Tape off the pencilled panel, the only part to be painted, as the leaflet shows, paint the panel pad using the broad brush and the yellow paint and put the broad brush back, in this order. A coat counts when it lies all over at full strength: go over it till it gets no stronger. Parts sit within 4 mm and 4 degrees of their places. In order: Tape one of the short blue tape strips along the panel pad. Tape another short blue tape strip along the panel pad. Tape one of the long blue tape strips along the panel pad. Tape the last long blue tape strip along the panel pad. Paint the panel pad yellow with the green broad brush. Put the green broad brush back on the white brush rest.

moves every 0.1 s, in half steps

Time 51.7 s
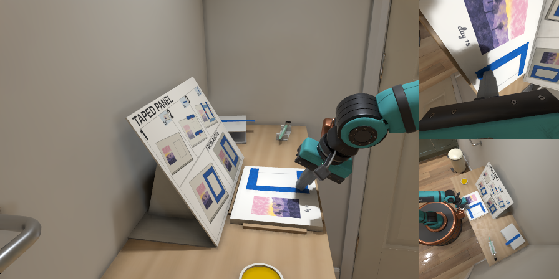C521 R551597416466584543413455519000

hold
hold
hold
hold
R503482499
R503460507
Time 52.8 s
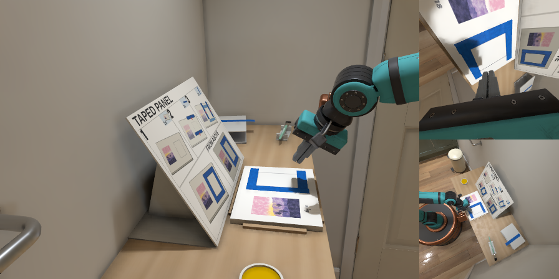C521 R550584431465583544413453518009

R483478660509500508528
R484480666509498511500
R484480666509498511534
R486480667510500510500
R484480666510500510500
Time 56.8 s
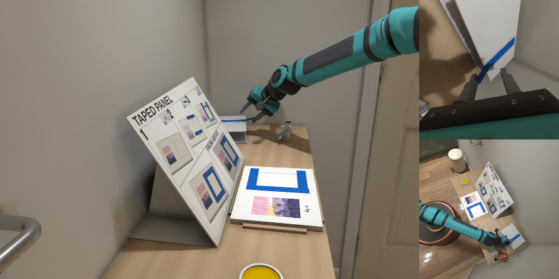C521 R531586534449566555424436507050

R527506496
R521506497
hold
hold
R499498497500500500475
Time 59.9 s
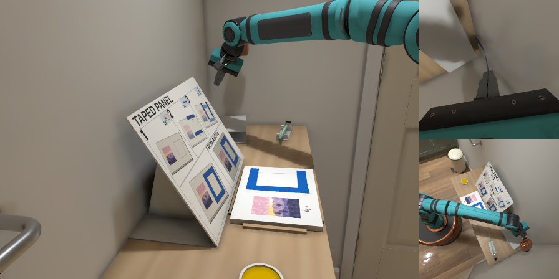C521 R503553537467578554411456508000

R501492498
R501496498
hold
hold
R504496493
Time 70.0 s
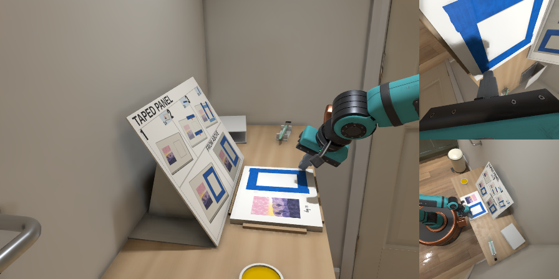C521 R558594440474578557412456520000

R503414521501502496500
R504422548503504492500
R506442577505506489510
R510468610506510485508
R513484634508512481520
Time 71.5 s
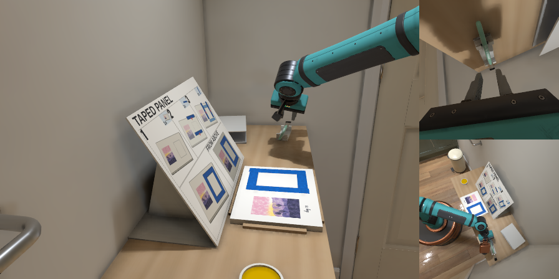C521 R565583515515570569408485536030

R500546546
R497546522
R497532508
hold
hold
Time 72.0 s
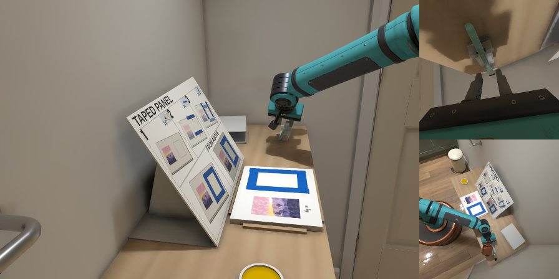C521 R564591520518569570408486537030

hold
hold
R498514499500500500496
R496530499500500500490
R496542499
R496538499
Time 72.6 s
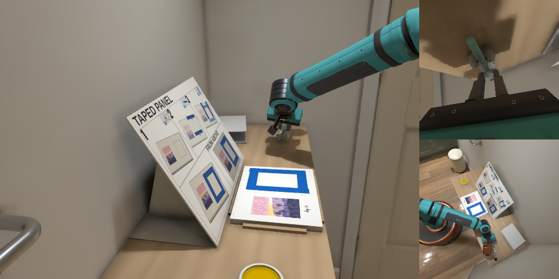C521 R564596520518569570408486537020

R498526499
R498518499
hold
R501504498500500500480
R501498498
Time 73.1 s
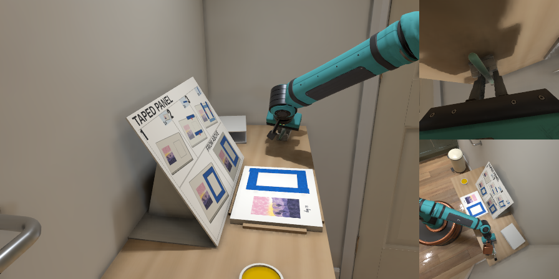C521 R563599520518569570408486537010

hold
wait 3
R501496498
R501484498
R501468498
R504448498
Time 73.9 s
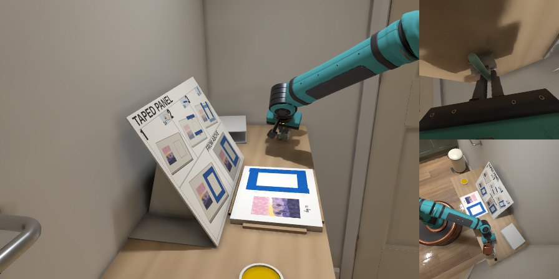C521 R563597520518569570408486537010

R509434494
R508422481501500503500
R504418462497502508500
R488432424492504516500
R475450391484506523500
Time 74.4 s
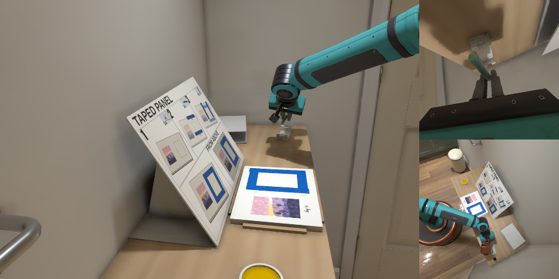C521 R564583514516571569409483538010

R463468362480506530500
R457478346476508535500
R456482337475508536500
R453482333475508536500
R453482333474508535500
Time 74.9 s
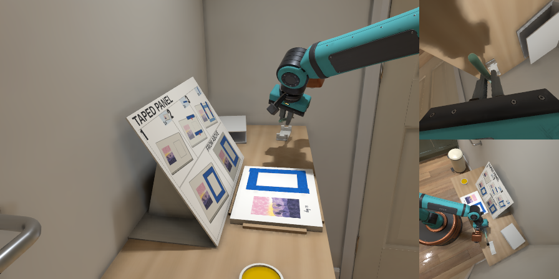C521 R555578484502582558417469547010

R453482333474510535500
R453484333471510536500
R453482333471510536500
R453482333469510535500
R453480333470510533500
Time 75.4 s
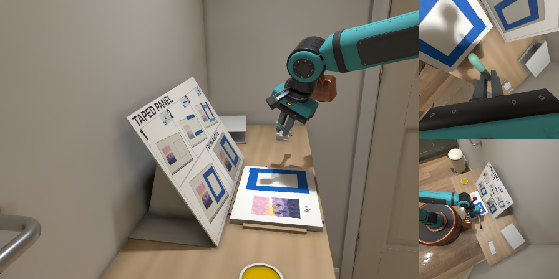C521 R546574450484589542430459559010

R453480333470510533500
R453480333469510532500
R453480333469510532500
R453478333467510531500
R453478333467508531500
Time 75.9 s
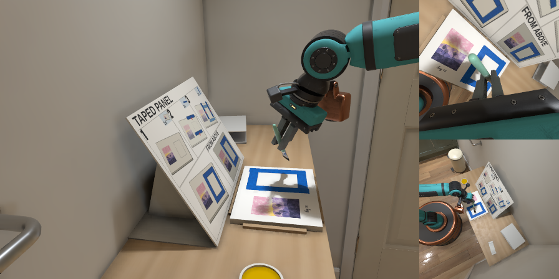C521 R536570416466590526445458573010

R455478332465508530500
R453478333465508530500
R455476334467510528500
R454476336465508527500
R456476337465508527500
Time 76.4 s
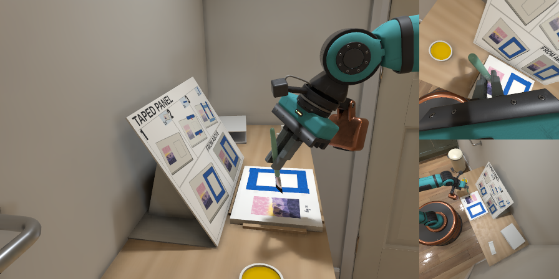C521 R526566382449585509459466585010

R457476338465506527500
R458476341466506525500
R462482353467506524500
R465492373472506520500
R476512404477504516500
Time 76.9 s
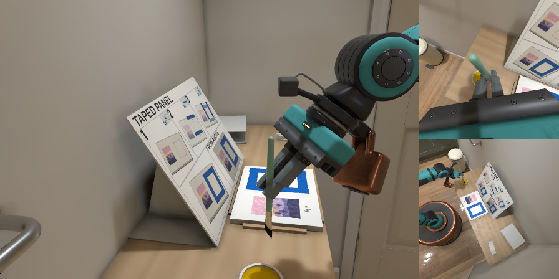C521 R517562351435576494469481593010

R484532431485502512500
R491546460
R495548479495500504500
R498534492
hold
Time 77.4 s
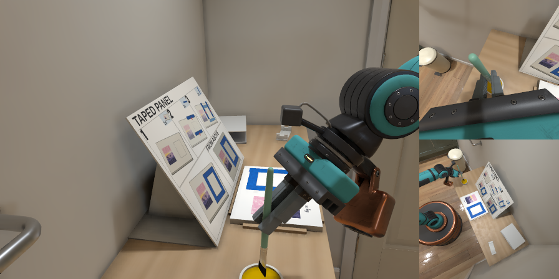C521 R514570342431571489471486595010

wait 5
R503500499
hold
hold
hold
hold
R501500498
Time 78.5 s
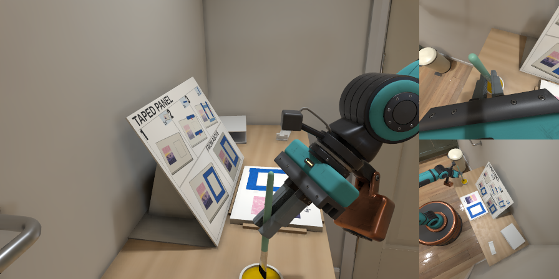C521 R515571342431571489471486595010

R501504498
R501508498
R501510498
R501510498
R501512498
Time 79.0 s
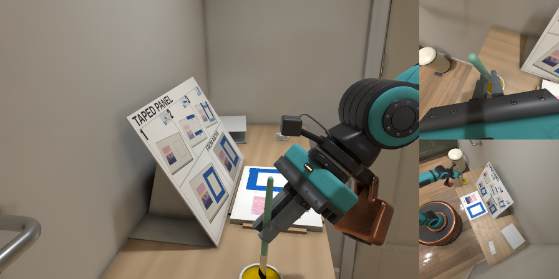C521 R515573342431571489471486595010

R501512498
R501498498
R501498498
hold
hold
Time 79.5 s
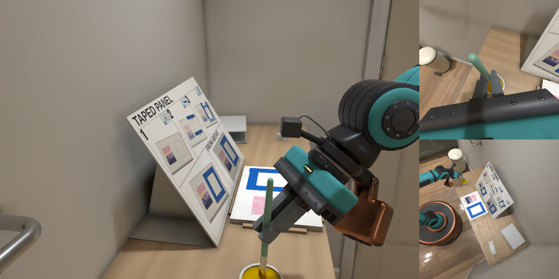C521 R515573342431571489471486595010

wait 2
R502494501
R503478514500502500500
R505460532500506500500
R510460572500514500500
R514474608500522500500
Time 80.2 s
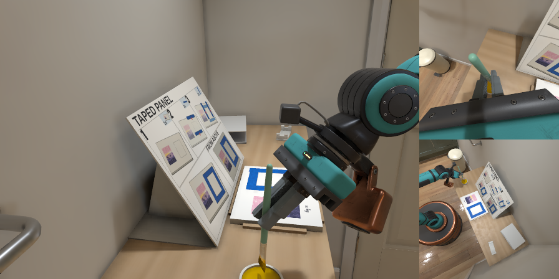C521 R515569347431572491474486595010

R515490638500528500500
R517496649502530501500
R517500654503532499500
R518500655503532499500
R518500655501534498500
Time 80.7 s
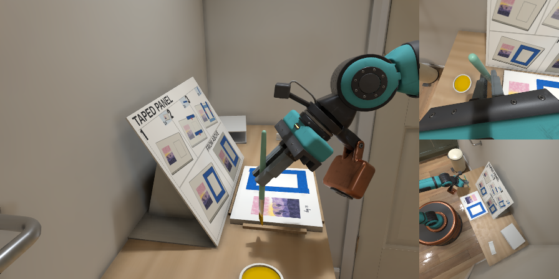C521 R518568376430572505493487599010

R518498655501534498500
R518498655502534501500
R518500652502532501500
R518504640502528501500
R517508625503524499500
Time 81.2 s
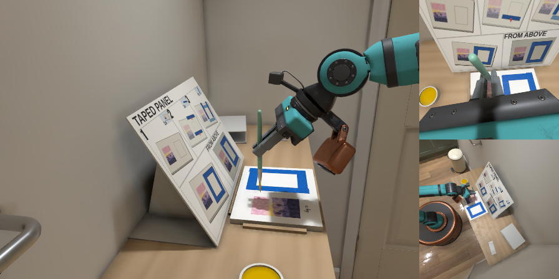C521 R522568408433572519514487598010

R513516598501518498500
R510522574
R507520546
hold
hold
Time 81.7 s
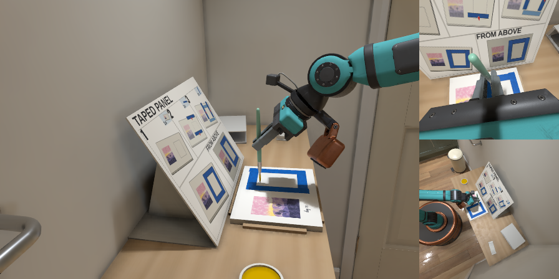C521 R524572423435572525522487597010

hold
hold
R501504498
R502508501
R505508518
R509504540
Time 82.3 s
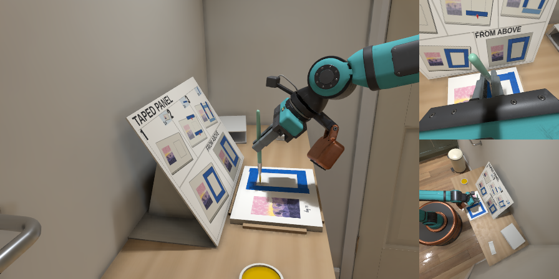C521 R524573424435572525522487597010

R515502563
R518502577
R519502578
R517502564
R510502524
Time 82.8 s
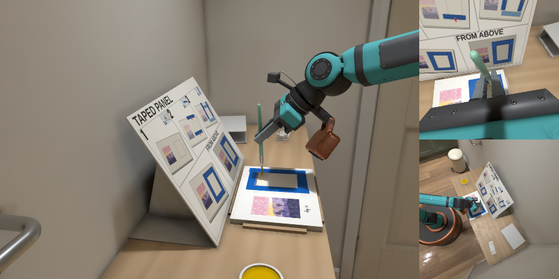C521 R527573436435572524522488597011

R501502477
R492502437
R486502413
R484502409
R485502422
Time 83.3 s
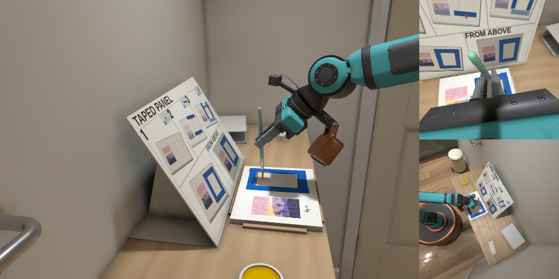C521 R526573428435572527523485596011

R496502466
R508502513
R520502557
R524502582
R524502589
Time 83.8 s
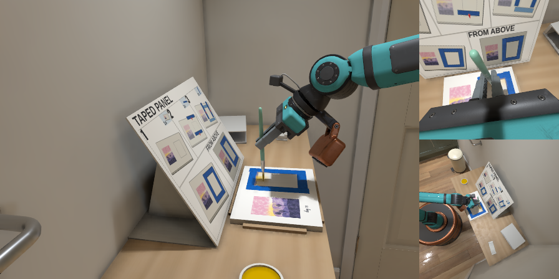C521 R527573430435572524522488597011

R519502576
R511502534
R503502485506502499500
R495502443
R491500421
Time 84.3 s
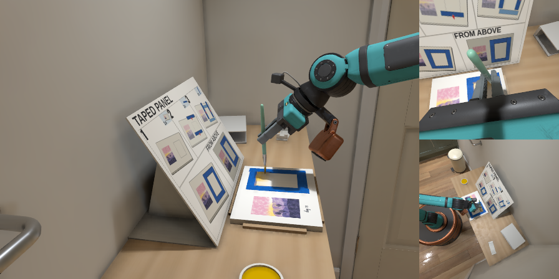C521 R529573435435571527522485596010

R484500417
R484500427
R490500450
R496500471
hold
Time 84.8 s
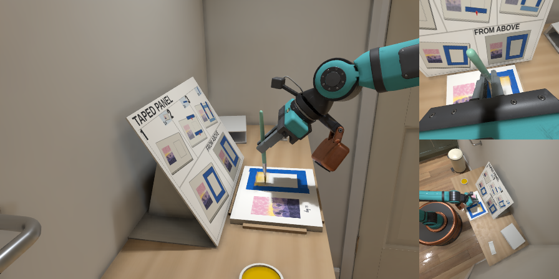C521 R526573423435571526522485596010

hold
R499500497
hold
R507496497
R517490497498498506500
R524492497
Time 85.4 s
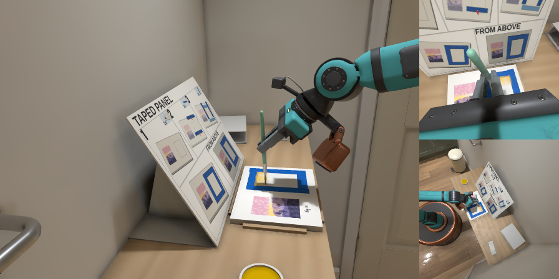C521 R527573422435571525522486597010

R526496498501500506500
R522504507
R517506528
R516502552
R517500572
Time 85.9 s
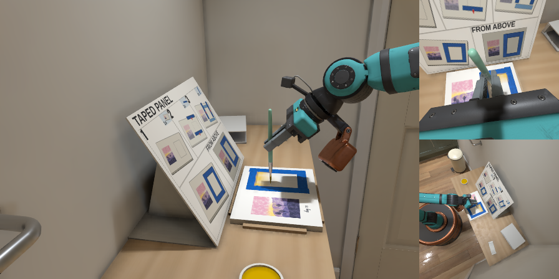C521 R531573424433569525522487597010

R518500577
R517500574
R513500545
R504502501
R497502454
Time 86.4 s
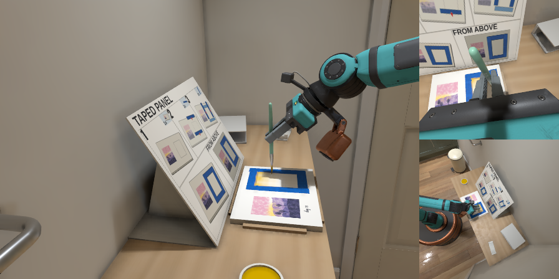C521 R534573437433570525522487597010

R491502421
R485500408
R483500411
R490500443
R501500491
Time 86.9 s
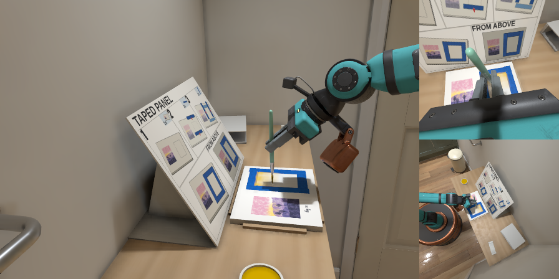C521 R531573422433569527523485596011

R515502539
R522502571
R524502586
R521502587
R515502556
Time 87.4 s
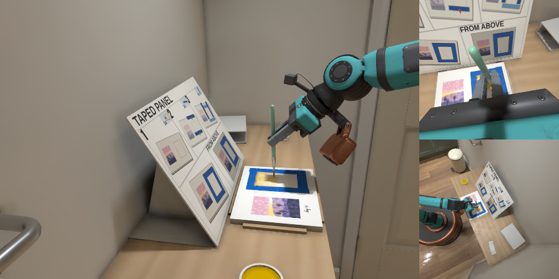C521 R535573434433570524522487597011

R507502507
R496502459
R490500428
R485500415
R484500417
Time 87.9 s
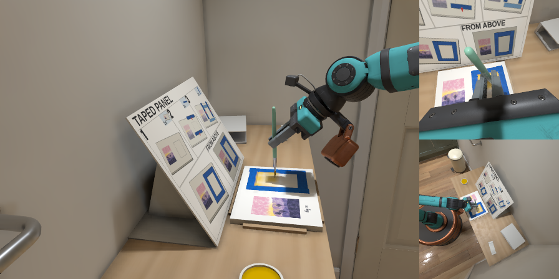C521 R535573430433569527523485596011

R486494435
R492480461
R496474473497496501500
R495476468498492499500
R488484439500488500500
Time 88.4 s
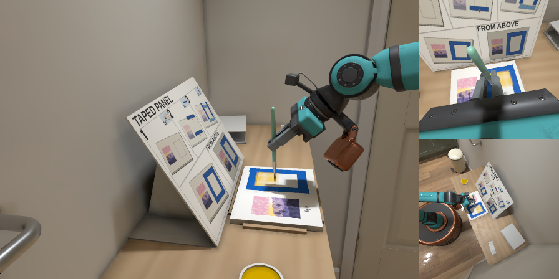C521 R532571419433570525521486597010

R480488404501482498500
R473488373499476497500
R468486351499470497500
R464486338498468499500
R463486333498466499500
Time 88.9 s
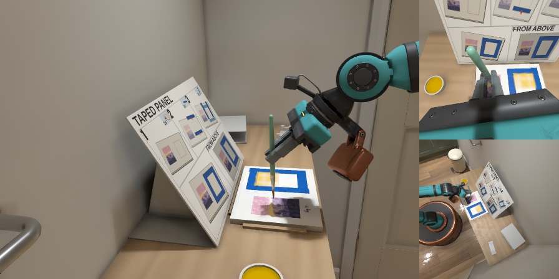C521 R526569394431571514505485599010

R465486331497466501500
R465486331497466501500
R466486332499466502500
R466486337498468503500
R470494352498470503500
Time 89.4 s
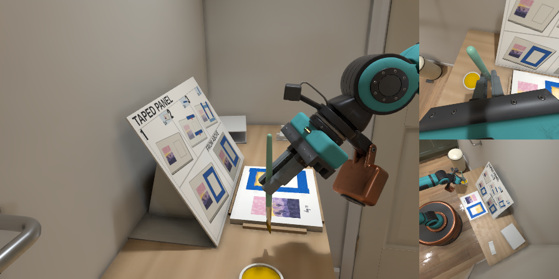C521 R519566360430571498483486598010

R475504377498474503500
R482520408498480503500
R489532444
R496534471499494502500
hold
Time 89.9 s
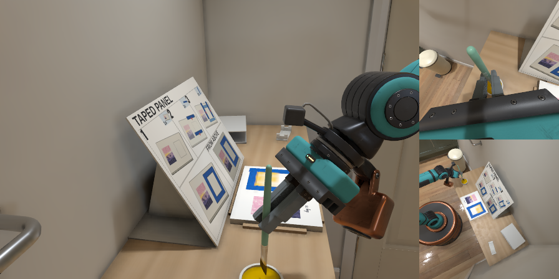C521 R515570343429570489471486595010

hold
R501500498
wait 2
R501500498501500503500
R501502498499500504500
R501506498498500506500
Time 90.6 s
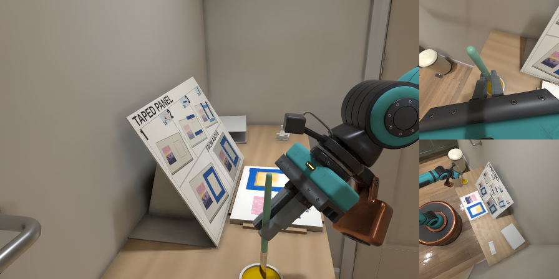C521 R515572342428569488471486595010

R501510498
R501512498
R501514498
R501512498
R501498498
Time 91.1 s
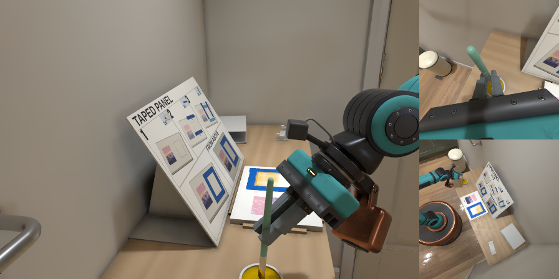C521 R515574342427567488471486595010

hold
hold
hold
hold
hold
R505478513
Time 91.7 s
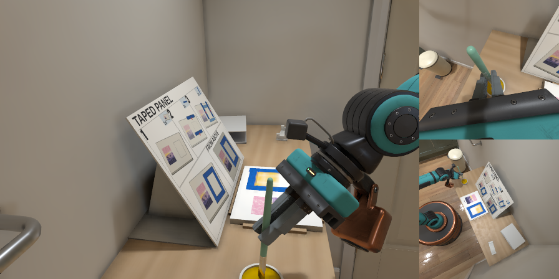C521 R514574342427568488471486595010

R512460532500504500500
R522458571500512500500
R532474606502522501500
R538490632502528501500
R540496645502532501500
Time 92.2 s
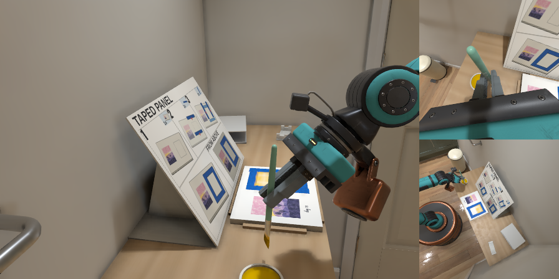C521 R520568360426567496482486597010

R542498649501532498500
R542498649501534498500
R543498650503534499500
R543500650502534501500
R543500650502534501500
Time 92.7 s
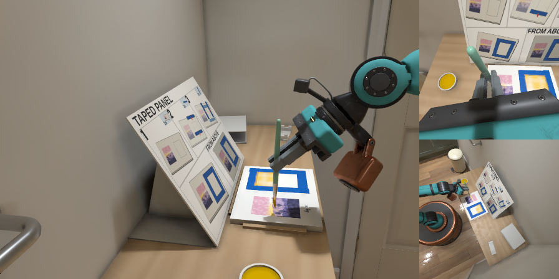C521 R528568391427567512504487599010

R543500647501532498500
R538502637501530498500
R535508620501524498500
R529518597502518501500
R523524573
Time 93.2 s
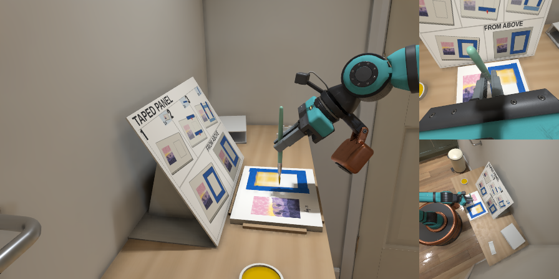C521 R535570416430567524521487597010

R515520546
hold
hold
hold
hold
R501504498
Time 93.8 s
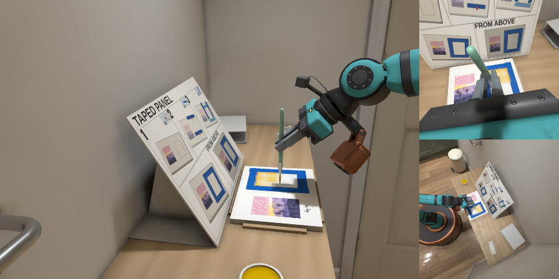C521 R537572420430567526522486597010

R502510501
R505510518
R510504538
R515502563
R518502577
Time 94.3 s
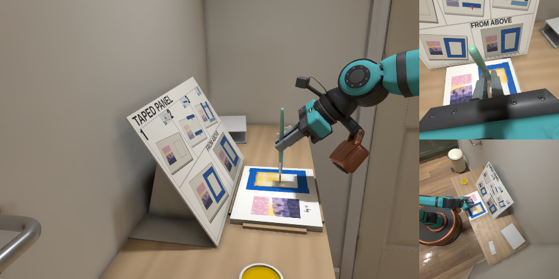C521 R538573425430567524522488597010

R518502580
R516502566
R509502523
R501502477504502498500
R492502437
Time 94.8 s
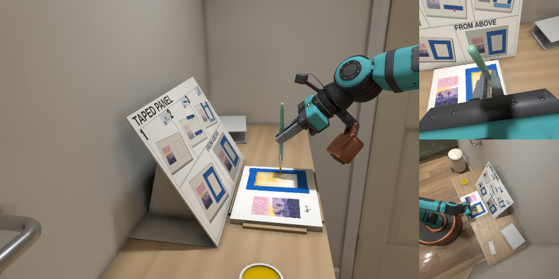C521 R540573435430567525522486597010

R486502413
R484502409
R485502422
R496502466
R508502513
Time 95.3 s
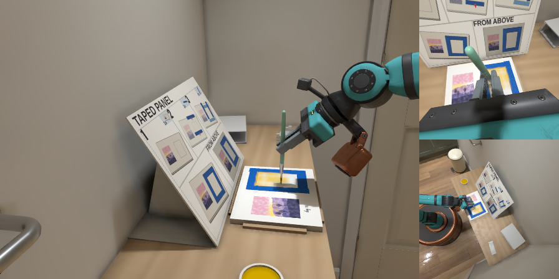C521 R538574420431567527523484596010

R517502557
R522502582
R523502588
R521502577
R511502534
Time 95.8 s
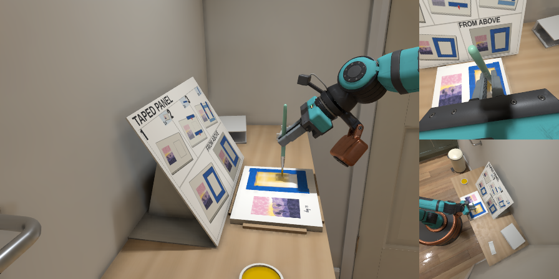C521 R541574434430567524522487597011

R502502487
R494502445
R489502423
R487502416
R484502427
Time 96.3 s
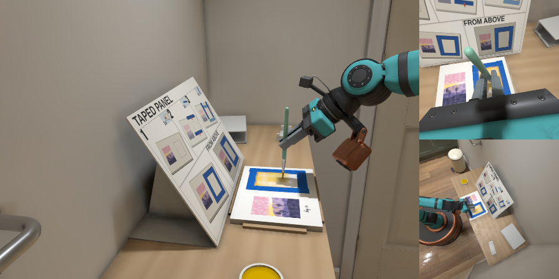C521 R540574426431567527523484596011

R490500447
hold
hold
R499500494
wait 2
R509494497
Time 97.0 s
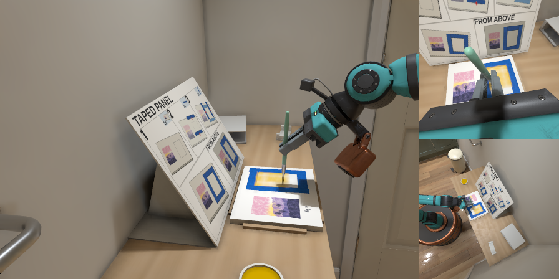C521 R539574420431567527522485596010

R519490496
R525494495
R523500498
R518506517
R515504539
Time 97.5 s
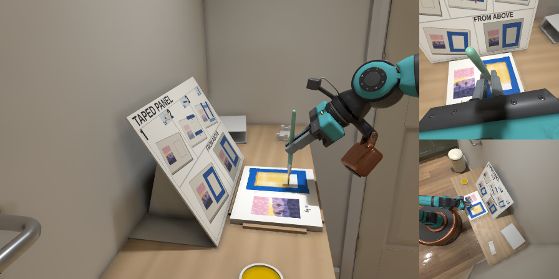C521 R543574419431567526522486597010

R515500563
R518502577
R518500577
R517500564
R509502523
